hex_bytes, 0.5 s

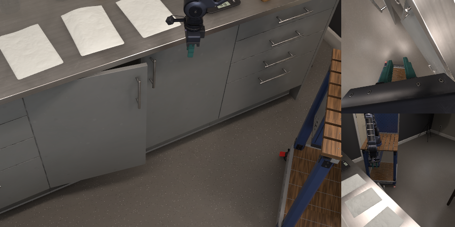R 140 1221 1270, 0 100 0, -6 0 100, 29. Camera 2172, 4 78 62, 100 -5 0

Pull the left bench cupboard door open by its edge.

D7683985B8198085DDBD8
